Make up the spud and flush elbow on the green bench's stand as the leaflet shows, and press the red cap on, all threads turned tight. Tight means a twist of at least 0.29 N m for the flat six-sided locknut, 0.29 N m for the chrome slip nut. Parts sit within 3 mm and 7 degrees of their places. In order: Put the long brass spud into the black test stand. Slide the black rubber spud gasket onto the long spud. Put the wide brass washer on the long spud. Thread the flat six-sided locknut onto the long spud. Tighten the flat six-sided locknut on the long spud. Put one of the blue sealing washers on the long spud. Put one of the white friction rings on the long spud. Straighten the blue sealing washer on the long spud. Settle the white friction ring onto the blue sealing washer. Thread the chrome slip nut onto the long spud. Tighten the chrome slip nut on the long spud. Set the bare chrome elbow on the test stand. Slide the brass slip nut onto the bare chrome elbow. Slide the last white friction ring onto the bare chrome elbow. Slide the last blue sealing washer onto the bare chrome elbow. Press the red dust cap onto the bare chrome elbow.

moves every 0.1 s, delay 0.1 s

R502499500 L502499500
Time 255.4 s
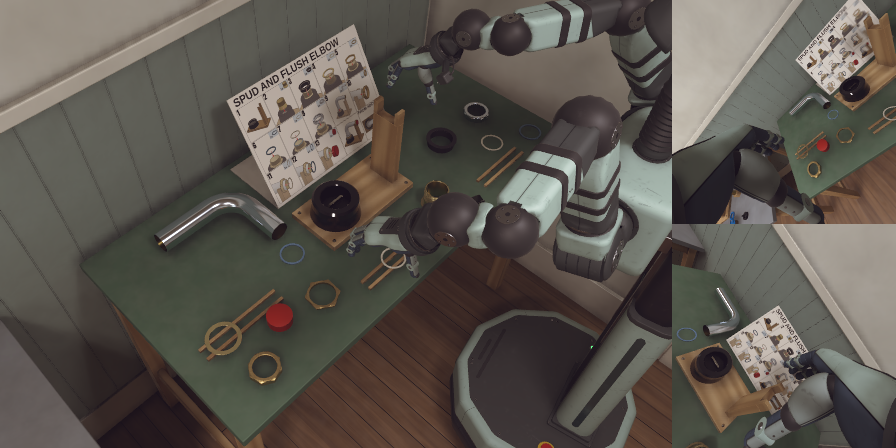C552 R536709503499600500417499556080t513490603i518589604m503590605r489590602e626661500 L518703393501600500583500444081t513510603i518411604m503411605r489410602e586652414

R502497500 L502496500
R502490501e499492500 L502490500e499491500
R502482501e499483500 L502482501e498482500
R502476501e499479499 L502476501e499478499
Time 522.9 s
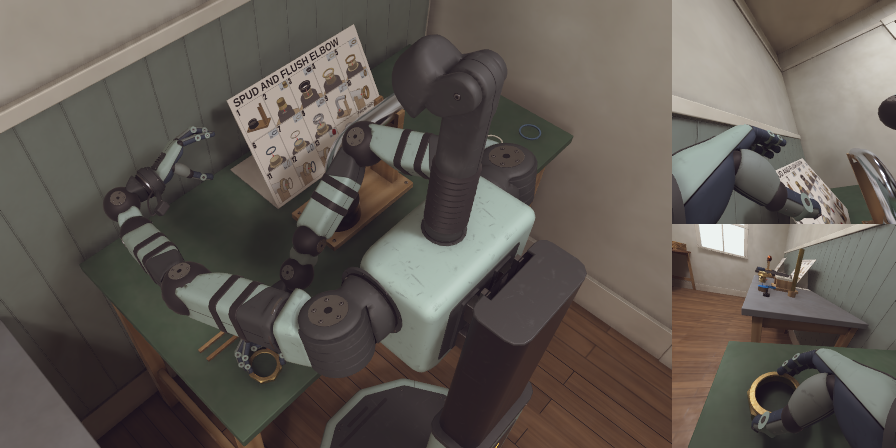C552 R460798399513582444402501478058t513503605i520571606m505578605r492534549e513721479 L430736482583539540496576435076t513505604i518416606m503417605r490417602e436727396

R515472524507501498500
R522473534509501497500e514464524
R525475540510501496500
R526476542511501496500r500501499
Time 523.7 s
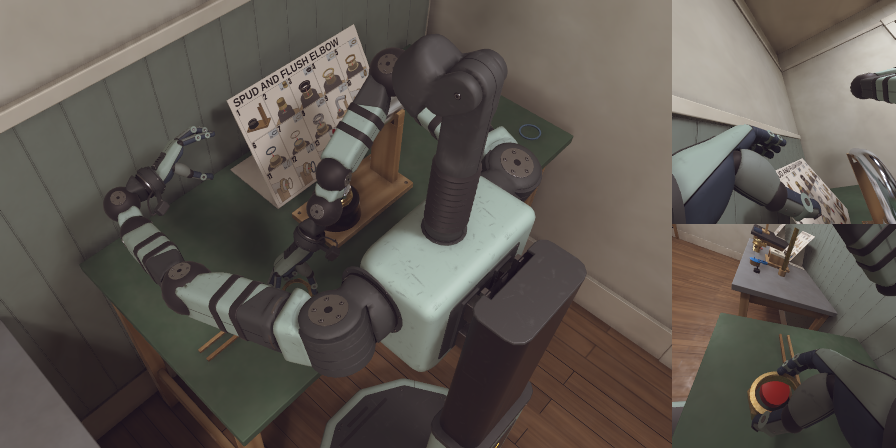C552 R478778429519593468402515484058t513504605i520571606m504578605r491536547e526691494 L430736482583539540496576435076t513505604i518416606m503417605r490417602e436727395

R530482542510501495500
R533487541507502496500t499522498m501484498
R537494540504503496500
R541500538501504496500
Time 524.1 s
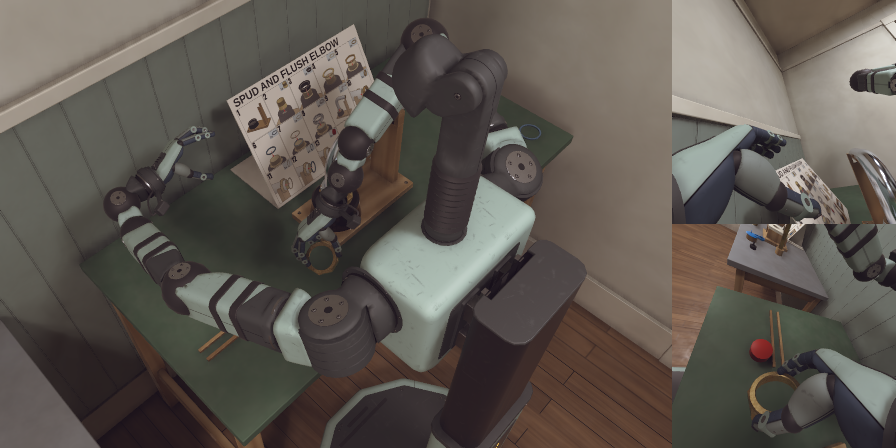C552 R493772450525595479403524490058t513504605i520571606m505578605r491536547e545678501 L430736482583539540496576435076t513505604i518416606m503417605r490417602e436727396

R542503536499504496500
R542505536498505496500e556510517
R542506534498505496500e557513513
R542506534498504496500
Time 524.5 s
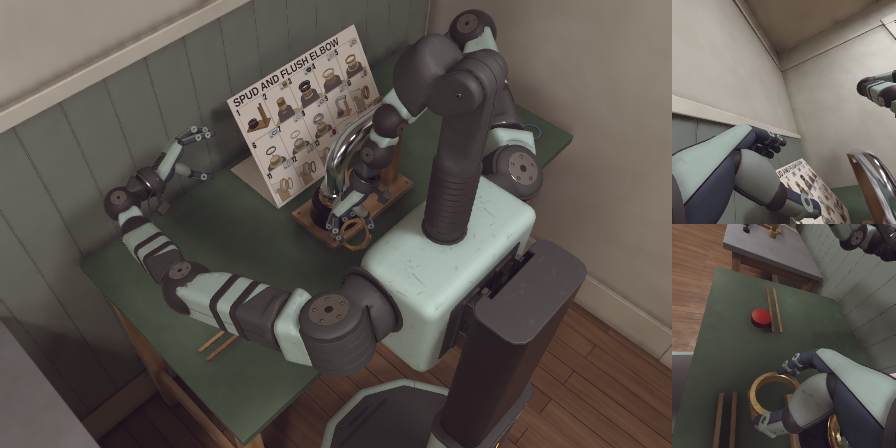C552 R509774464528593475404528496058t512504605i520571606m505578605r491536547e563680507 L431736482583539540496576435076t513505604i518416606m503417605r490417602e436727396

R542506535498504496500
R541506535499505497500
R540507535500505497500
R540507535503505496500
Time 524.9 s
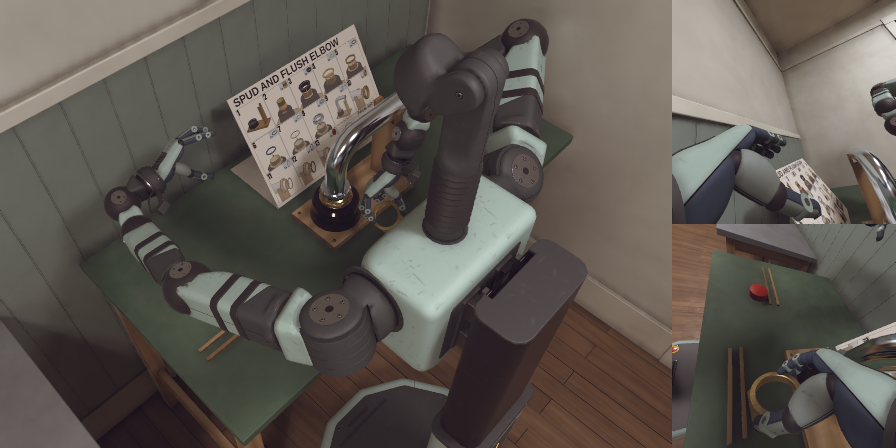C552 R528777479531591471405533502058t512504605i520571606m505578605r491536547e589685508 L431736482583539540496576435076t513505604i518416606m503417605r490417602e436727396

R537508537509506495500e537517490
R533509538516508495500
R530510540524509494500
R526510540530509494500
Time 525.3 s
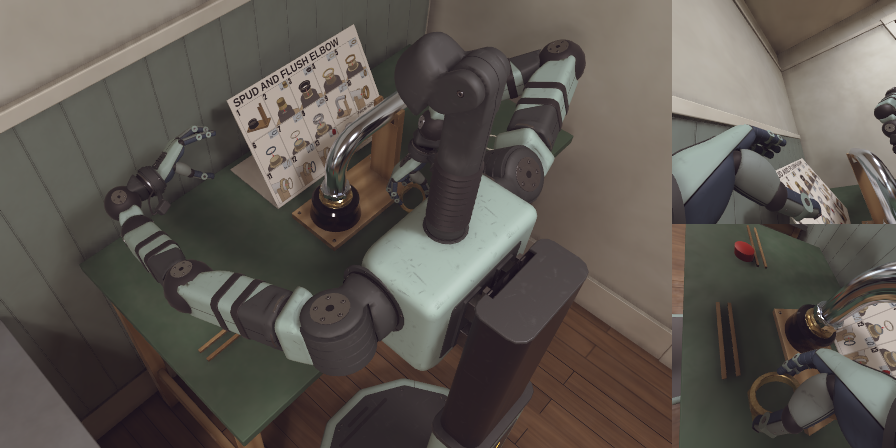C552 R546782498535593486410537521058t512504605i520571606m505578605r491536547e610695502 L431736482583539540496576435076t513505604i518416606m503417605r490417602e436727396

R522511540533509494500
R521511539533510494500
R522511540534510494500
R522511540534509494500
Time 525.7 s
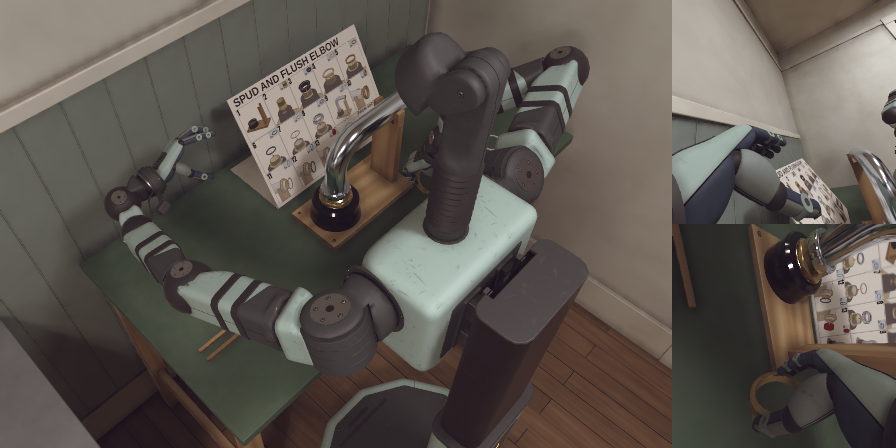C552 R554787515543588519417530546058t512504605i520571606m505578605r491536547e611697502 L431736482583539540496576435076t513505604i518416606m503417605r490417602e437727396

R521511538532509495500
R517510533528508496500
R514509529526506497500
R510508523521505498500
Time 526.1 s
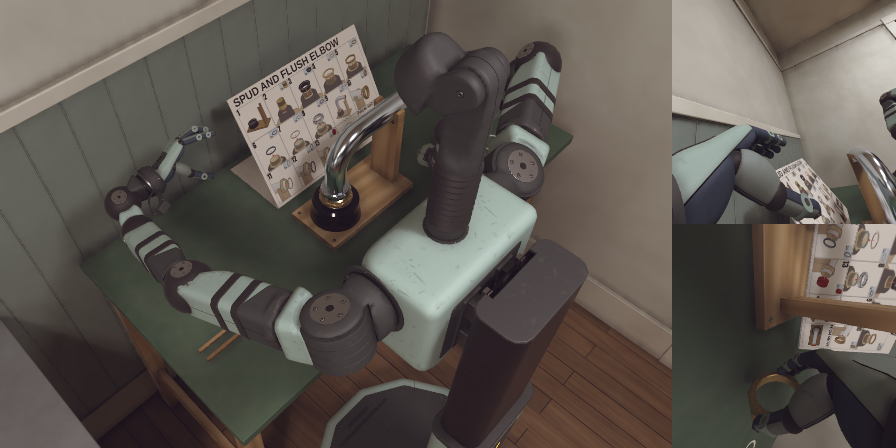C552 R564792533554567551426509567058t512504605i520571606m505578605r491536547e596700509 L431736483583539540496575435076t513505604i518416606m503417605r490417602e436727396

R508505517516504498500
R506502508509502499500
hold
R498498499e497504500
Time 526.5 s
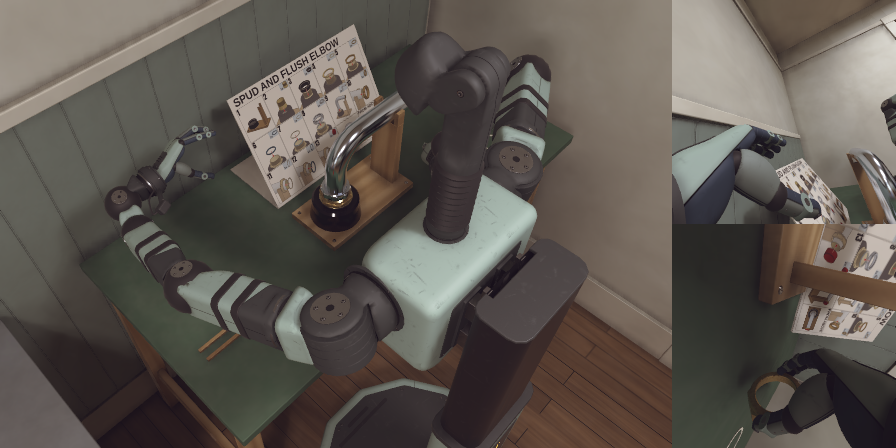C552 R567793538558558558429500571058t512504605i520571606m505578605r491536547e596707509 L431736483583539540496576435076t513505604i518416606m503417605r490417602e436727396

hold
hold
hold
hold
hold
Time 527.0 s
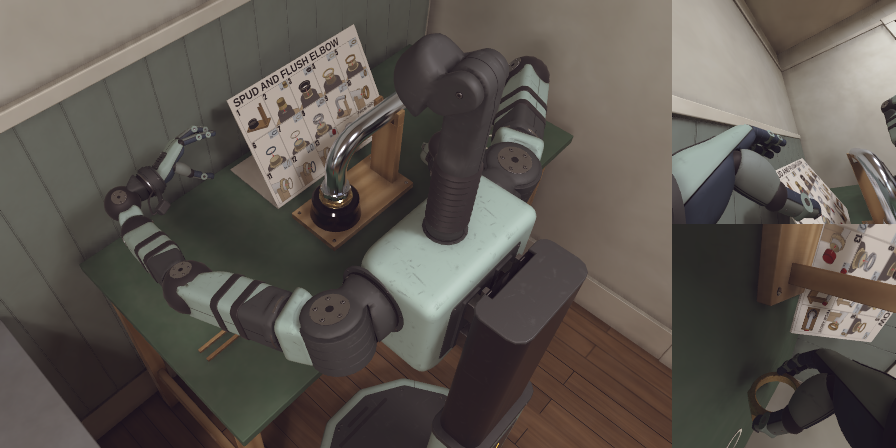C552 R567793538557558558429500571058t512504605i520571606m505578605r491536547e596708509 L431736482583539540496576435076t513505604i518416606m503417605r490417602e436727396

hold
R499499498
hold
hold
hold
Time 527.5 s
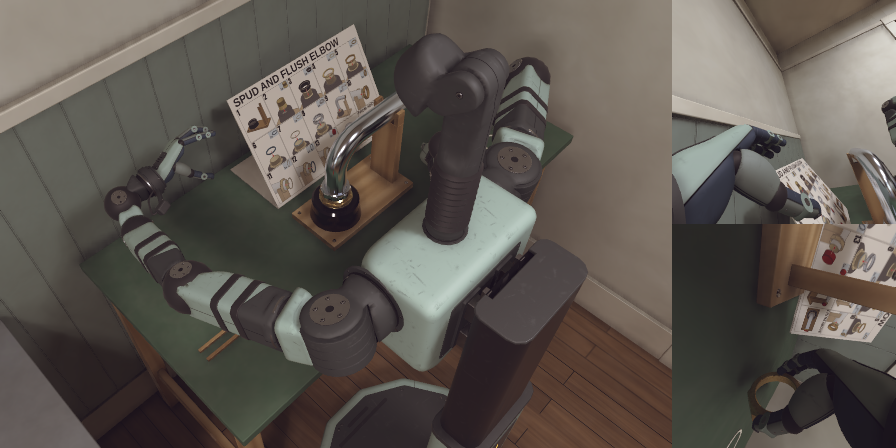C552 R566793538557558558429500571058t512504605i520571606m505578605r491536547e596708509 L431736482583539540496576435076t513505604i518416606m503417605r490417602e436727396

R498502497497498502500t501523498i498494499m501484498
R498504496495497504500
R499502499495497505500
R503503500494497506500
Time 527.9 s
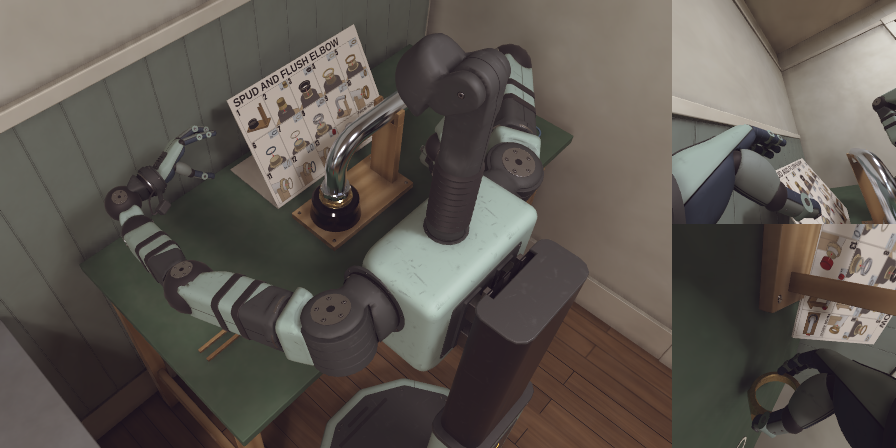C552 R565795537553563557427500568058t513504605i520571606m505578605r491536547e585702512 L431736483583539540496575435076t513505604i518416606m503417605r490417602e436727396

R503500502495498505500e423475490
R502500502497499502500
R502502500
hold
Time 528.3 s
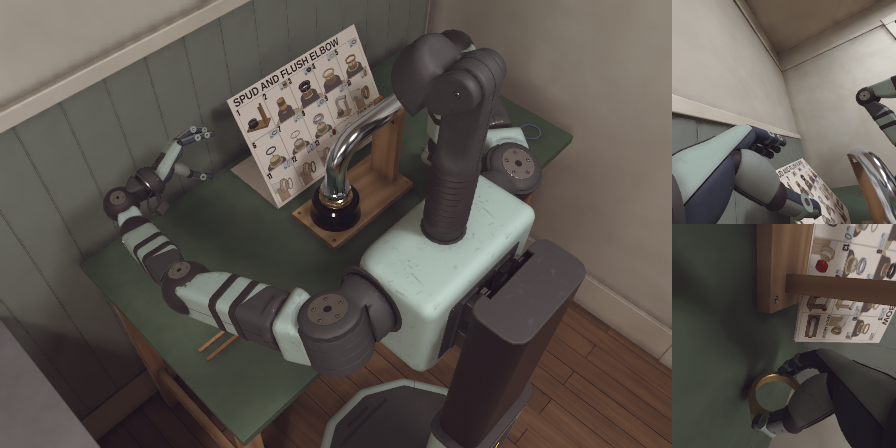C552 R565796538547570554425500566058t513504605i520571605m505578605r491536547e556692509 L430736482583539540496576435076t513505604i518416606m503417605r490417602e436727396

R501500499
hold
hold
R500500499
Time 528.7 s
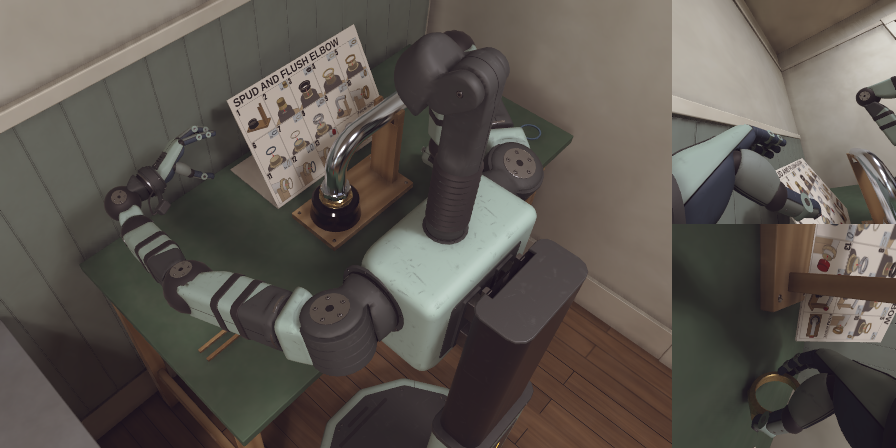C552 R566797538548570554425500566058t513504605i520571605m505578605r491536547e556693510 L431736482583539540496576435076t513505604i518416606m503417605r490417602e436727396

R501501499
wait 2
Rt499511500i499496500m501492500
Rt500499500i500499500m500499500
Ri500501500m500501500
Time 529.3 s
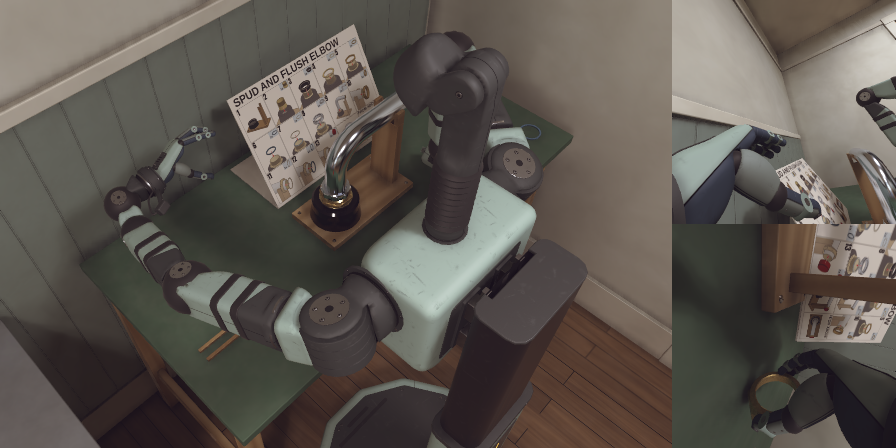C552 R566797538547569554425500566059t513503605i520571605m505579606r491536547e556693510 L431736482583539540496576435076t513505604i518416606m503417605r490417602e436727396

hold
Rt500500501i500502500m500501500
Rt500499500i500502500m500501500
Rt500495500i500506500m500505500
